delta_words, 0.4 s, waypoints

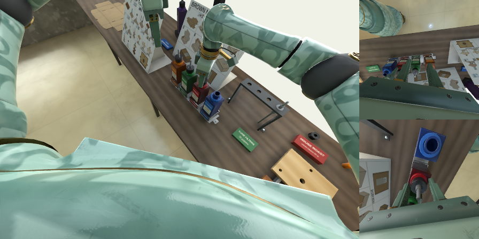R 101 392 378, -1 100 0, -42 -1 -91, 48. L -76 235 406, 0 100 0, -28 0 96, 40. Base. Camera 567, 0 90 43, 100 0 0

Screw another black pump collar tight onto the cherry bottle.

R down 1 ccw 20 L right 0 B500500500
